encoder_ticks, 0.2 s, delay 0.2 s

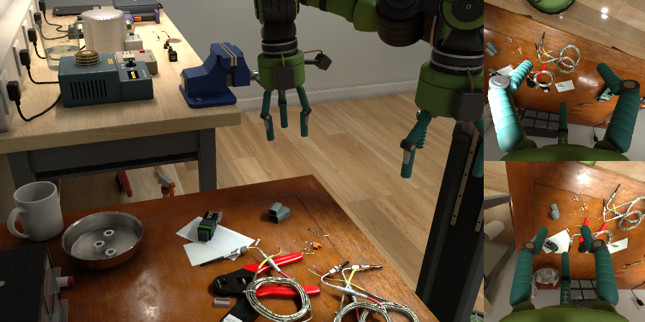R joints 49 103 -45 133 -74 84 -147, 292 -353 217, -1 13 -99, 1 99 13, 60. L joints 99 2 -83 89 99 -97 88, 406 -77 267, 0 0 -100, 0 100 0, 102. Torso joints 696. Camera 1061 -40 601, -77 -41 -48, -47 88 0
2609,3221,1533,3563,1205,3005,377,60,3174,2075,1105,3063,3174,939,3050,102,696

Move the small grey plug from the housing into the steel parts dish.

2513,3214,1302,3473,1165,2710,210,60,3174,2075,1105,3062,3174,939,3050,102,696
